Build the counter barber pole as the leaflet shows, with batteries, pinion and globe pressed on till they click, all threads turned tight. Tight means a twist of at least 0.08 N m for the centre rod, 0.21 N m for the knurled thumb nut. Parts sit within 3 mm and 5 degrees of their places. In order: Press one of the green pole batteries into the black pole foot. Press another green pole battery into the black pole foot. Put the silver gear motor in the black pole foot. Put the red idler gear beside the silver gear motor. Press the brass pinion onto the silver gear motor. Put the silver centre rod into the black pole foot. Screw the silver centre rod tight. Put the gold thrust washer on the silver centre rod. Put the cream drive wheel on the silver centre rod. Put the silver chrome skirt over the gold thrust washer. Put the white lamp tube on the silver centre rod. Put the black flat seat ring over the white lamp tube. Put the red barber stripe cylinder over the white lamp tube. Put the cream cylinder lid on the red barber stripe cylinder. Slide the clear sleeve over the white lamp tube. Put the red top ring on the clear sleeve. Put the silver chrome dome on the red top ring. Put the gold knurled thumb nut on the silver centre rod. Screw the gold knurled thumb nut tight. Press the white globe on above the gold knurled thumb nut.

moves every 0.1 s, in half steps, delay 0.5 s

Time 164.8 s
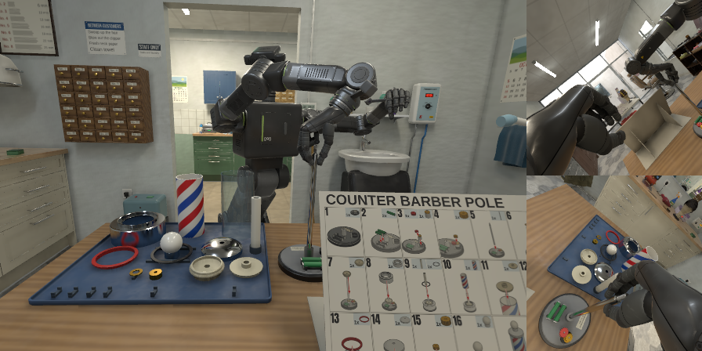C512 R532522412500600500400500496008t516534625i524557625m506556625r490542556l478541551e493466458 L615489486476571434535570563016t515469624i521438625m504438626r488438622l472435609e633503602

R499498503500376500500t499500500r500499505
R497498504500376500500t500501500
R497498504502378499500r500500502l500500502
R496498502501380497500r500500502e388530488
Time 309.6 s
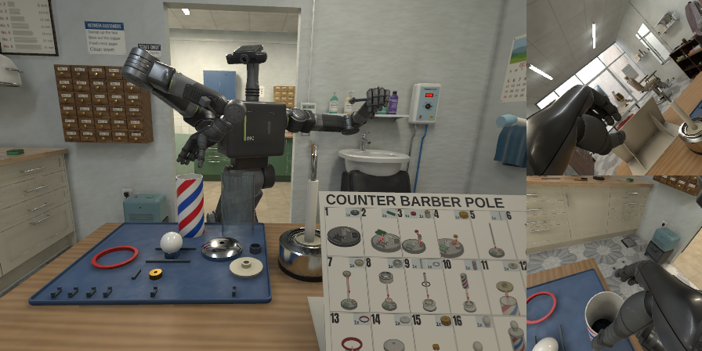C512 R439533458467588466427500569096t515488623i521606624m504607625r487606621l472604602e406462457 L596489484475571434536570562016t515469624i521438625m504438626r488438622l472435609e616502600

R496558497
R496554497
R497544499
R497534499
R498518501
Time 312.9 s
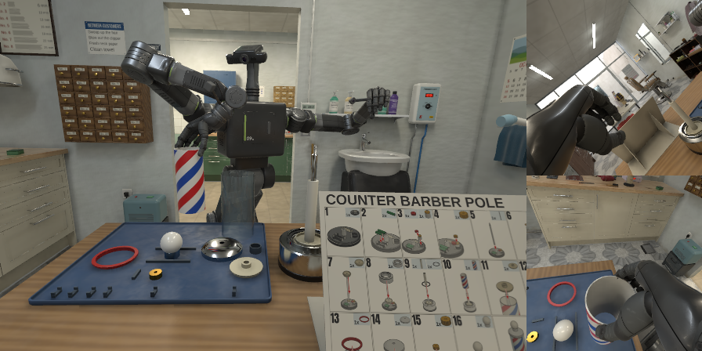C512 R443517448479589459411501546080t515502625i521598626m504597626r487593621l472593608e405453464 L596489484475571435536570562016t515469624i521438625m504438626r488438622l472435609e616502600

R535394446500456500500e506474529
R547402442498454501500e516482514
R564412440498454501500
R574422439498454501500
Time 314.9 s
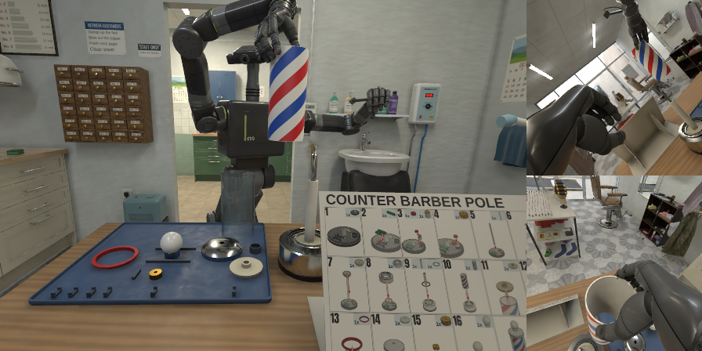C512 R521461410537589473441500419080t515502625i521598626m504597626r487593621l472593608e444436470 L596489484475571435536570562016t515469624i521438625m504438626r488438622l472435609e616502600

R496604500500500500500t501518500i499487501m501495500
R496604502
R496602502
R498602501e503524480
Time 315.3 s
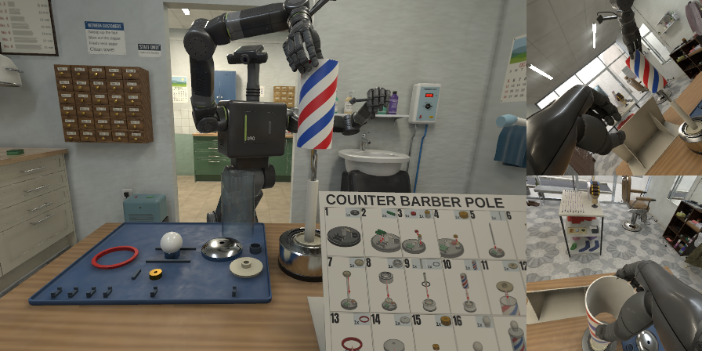C512 R532472413541589478452500412080t515502625i521598626m504597626r487593621l472593608e448438468 L596489484475571435536570562016t515469624i521438625m504438626r488438622l472435609e616502599

R496602502e508524480
R496602502e511528478
R496604500e512532476
R496602500e518534477
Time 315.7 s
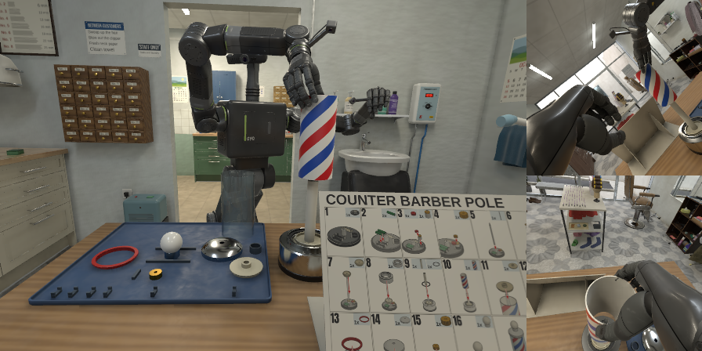C512 R532492413541589478452500412080t515502625i521597625m504597626r487593621l472593608e447443463 L596489484475571435536570562016t515469624i521438625m504438626r488438622l472435609e616502599

R497588499
R498570501
R498540501
hold
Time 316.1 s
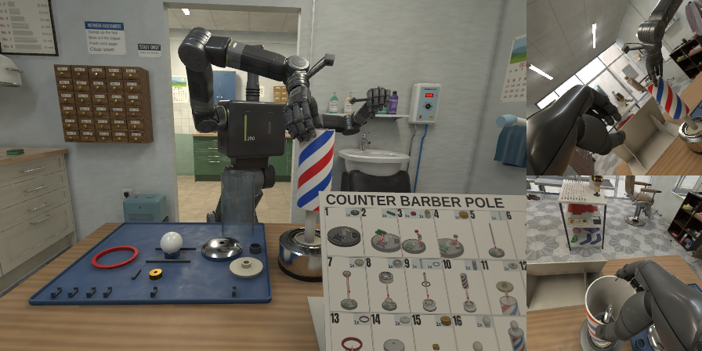C512 R532510413541589478452500412080t515502625i521597625m504597626r487593621l472593608e448449459 L596489484475571434536570562016t515469624i521438625m504438626r488438622l472435609e616502600

R496498502
hold
hold
hold
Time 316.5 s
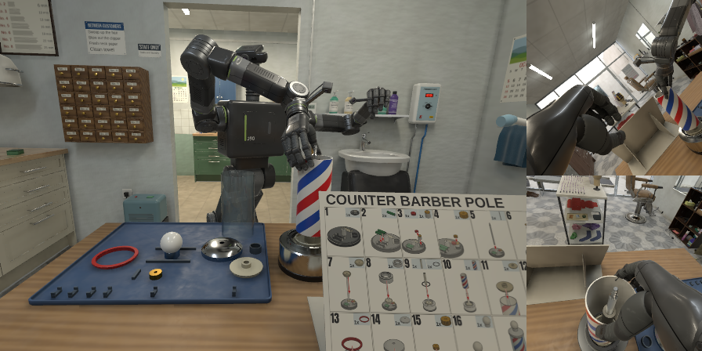C512 R532524413541589478452500412080t515502625i521597625m504597626r487593621l472593608e451454456 L596489483475571435536570562016t515469624i521438625m504438626r488438622l472435609e616502600

hold
R496496502
hold
hold
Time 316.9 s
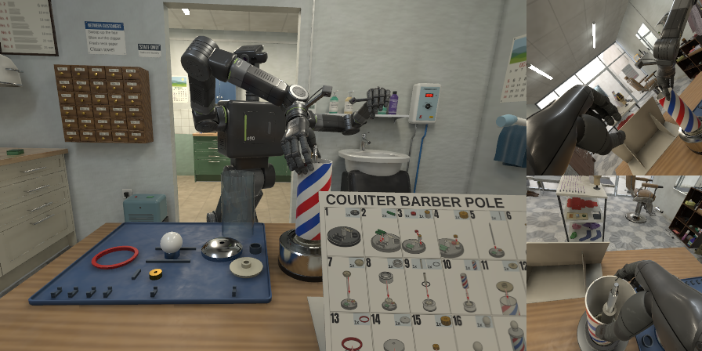C512 R532525413541589478452500412080t515502625i521597625m504597626r487593621l472593608e451454456 L596489483475571435536570562016t515469624i521438625m504438626r488438622l472435609e616502600

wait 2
R496502500
R496506500498500501500
R496510500
R496510502499498503500
R496512502499498503500
R496510502
R498510501
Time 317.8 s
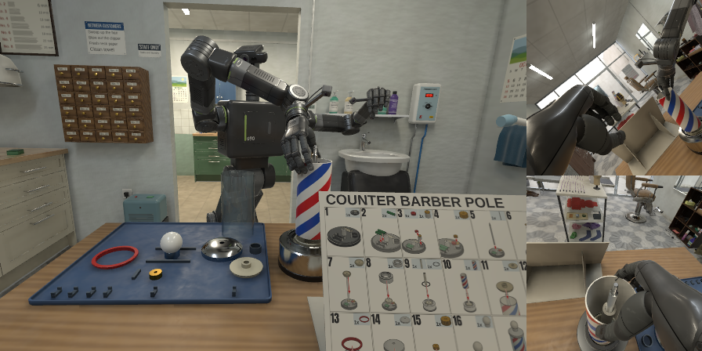C512 R531525413541589478452500412080t515502625i521597625m504597626r487593621l472593608e451454456 L596489483475571435536570562016t515469624i521438625m504438626r488438622l472435609e616502600

R498510501
R498510501
R496508500e501514493
hold
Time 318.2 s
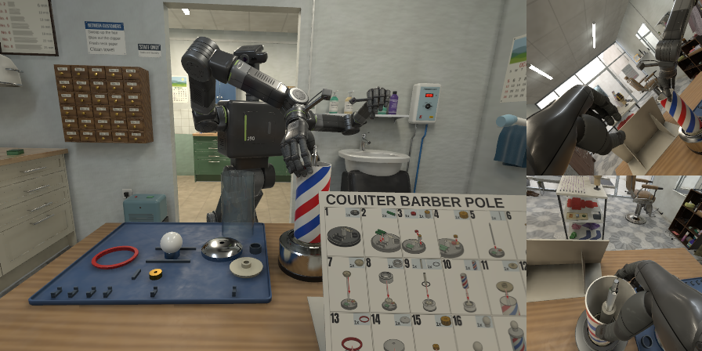C512 R531527413539589478453499412080t515502625i521597625m504597626r487593621l472593608e452455455 L596489483475571435536570562016t515469624i521438625m504438626r488438622l472435609e616502600

R496500500
hold
hold
Rt502515500i499490502l500501500
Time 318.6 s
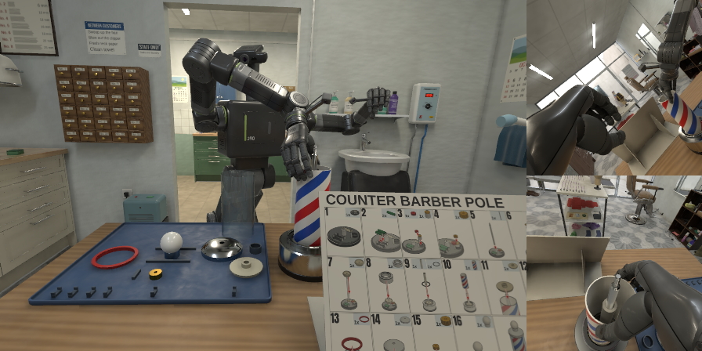C512 R531530414539589478453499412080t515502625i521597625m504597626r487593621l472593608e452456455 L596489483475571435536570562016t515469624i521438625m504438626r488438622l472435609e616502600

Rt501506500i500496501m500498500
Rt500499500i500501500m500501500
Rr500501500
Rt499499500i500502500m500502500r500503500l500502499
Rt500499500i500502500m500503500r500504500
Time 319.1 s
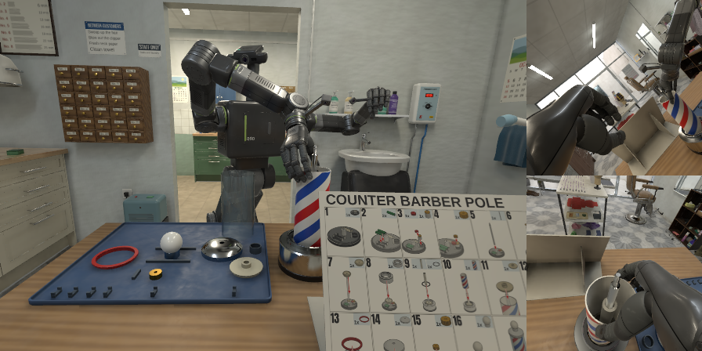C512 R531530414539589478453499412080t515502625i521597625m504597626r487593621l472593608e452457454 L596489484475571435536570562016t515469624i521438625m504438626r488438622l472435609e616502599

Rt500496500i500502500m500505500r500506500l500504498
Rt500488499i500506499m500507500r500512500l500510495
Ri500505499l500508496
Rl500506497
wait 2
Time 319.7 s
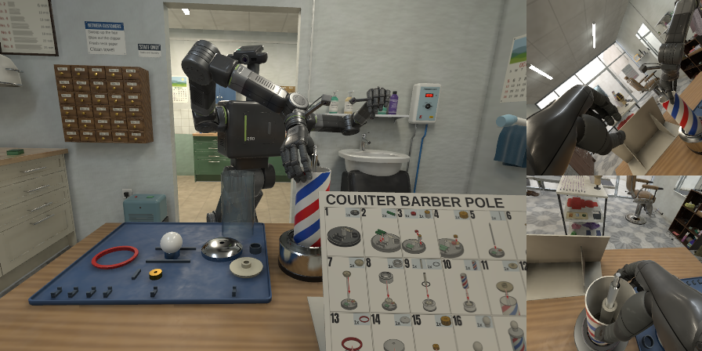C512 R531530414539589477453499412086t515499624i521601625m504600626r487596621l472595607e452457454 L596489484475571435536570562016t515469624i521438625m504438626r488438622l472435609e616502599

hold
hold
hold
hold
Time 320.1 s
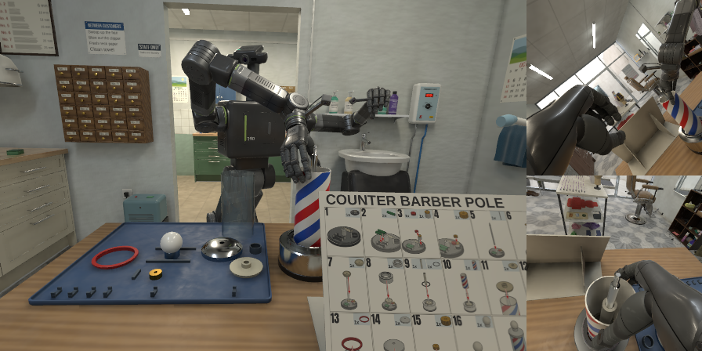C512 R531530414539589477453499412096t515487623i521606624m504606626r487607621l472604602e452457454 L596489484475571435536570562016t515469624i521438625m504438626r488438622l472435609e616502599

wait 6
R496496502
R488496506
R473496514
R463498519
R457498522
R461488520
R466476517
R479462511
R489458505
R496468502
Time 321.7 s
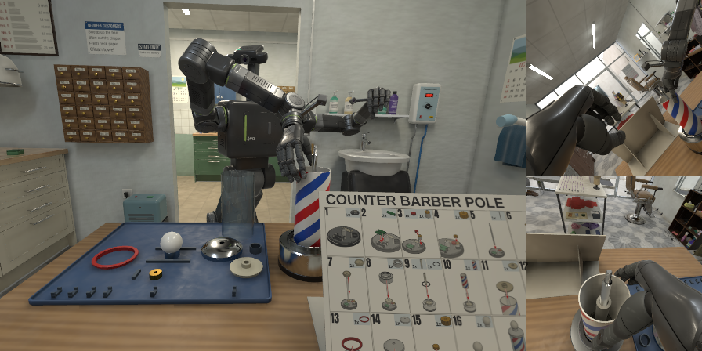C512 R526530417540589477453499412096t515487623i521606624m504606626r487607621l472604602e447456454 L596489483475571435536570562016t515469624i521438625m504438626r488438622l472435609e616502599

hold
hold
R497498499
hold
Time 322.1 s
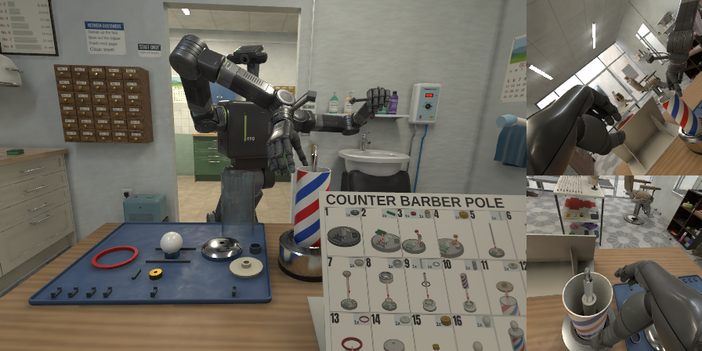C512 R522525419540589477453498412096t515487623i521606624m504606626r487607621l472604602e442452456 L596489484475571435536570562016t515469624i521438625m504438626r488438622l472435609e616502599

hold
Rr500495501
Ri501500500m501500500r500469499l501485506
Ri502500500m502500500r502439477l505454502
Rr502443455l507437478
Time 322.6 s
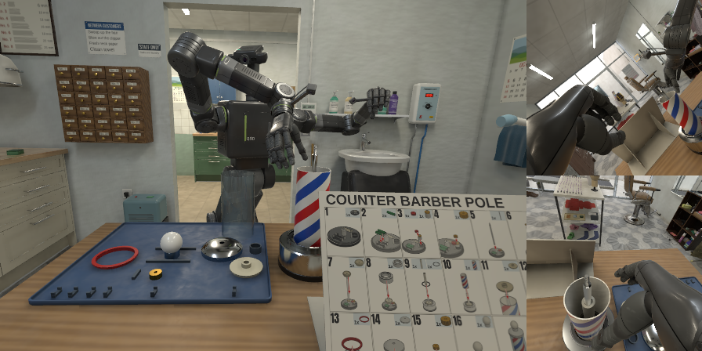C512 R522522419539589477453499412096t515487623i521606624m504606626r487607621l472604602e441452456 L596489484475571435536570562016t515469624i521438625m504438626r488438622l472435609e616502599

Rr500468450l505453454
Ri501500500r500491471l501481459
Rr501499487l500499477
Rr501500495
hold
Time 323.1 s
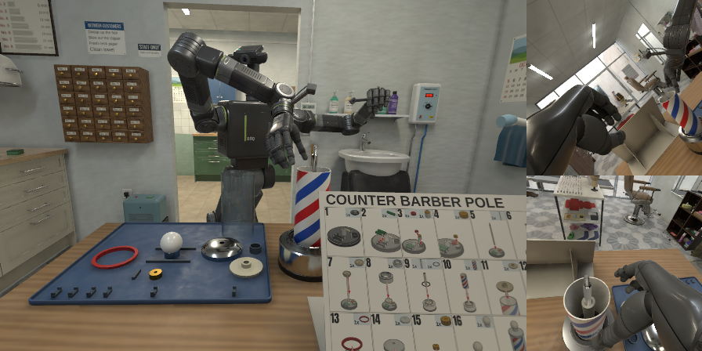C512 R522522419539589477453499412096t515487623i523606624m505606626r491558611l475572608e441452456 L596489484475571435536570562016t515469624i521438625m504438626r488438622l472435609e616502599

Rr500500498l501500498
R496498502500502500500t500505501i500496501m500499500r500500499l501500499
R490496507500510500500t499512501i500490501m500494499
R482492518501522502500t499516501i500485501m500488500
